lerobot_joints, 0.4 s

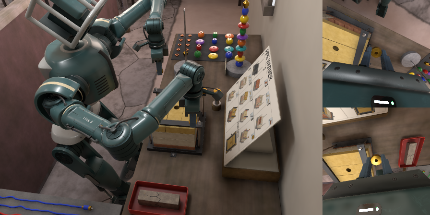R joints 98 33 -83 92 -83 101 -126, 482 -139 215, 0 0 -100, 10 -100 0, 27. L joints 116 49 -96 133 -68 89 93, 305 154 215, 1 0 -100, -18 98 0, 27. Torso joints 366. Base. Camera 572 -861 955, -20 71 -68, 98 19 -9
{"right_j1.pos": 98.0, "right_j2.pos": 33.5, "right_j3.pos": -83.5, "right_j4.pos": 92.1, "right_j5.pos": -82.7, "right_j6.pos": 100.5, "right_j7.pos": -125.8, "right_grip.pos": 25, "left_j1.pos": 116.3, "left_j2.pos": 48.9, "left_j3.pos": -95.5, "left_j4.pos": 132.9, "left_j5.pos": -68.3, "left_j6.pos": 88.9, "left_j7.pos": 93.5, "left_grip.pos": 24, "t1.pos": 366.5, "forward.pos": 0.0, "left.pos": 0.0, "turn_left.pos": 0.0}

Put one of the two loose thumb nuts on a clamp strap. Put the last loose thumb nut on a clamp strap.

{"right_j1.pos": 97.6, "right_j2.pos": 24.4, "right_j3.pos": -83.0, "right_j4.pos": 84.3, "right_j5.pos": -83.9, "right_j6.pos": 100.2, "right_j7.pos": -151.3, "right_grip.pos": 17, "left_j1.pos": 121.5, "left_j2.pos": 38.9, "left_j3.pos": -99.4, "left_j4.pos": 131.6, "left_j5.pos": -65.1, "left_j6.pos": 82.2, "left_j7.pos": 145.1, "left_grip.pos": 16, "t1.pos": 366.1, "forward.pos": -0.1, "left.pos": 0.1, "turn_left.pos": 0.0}
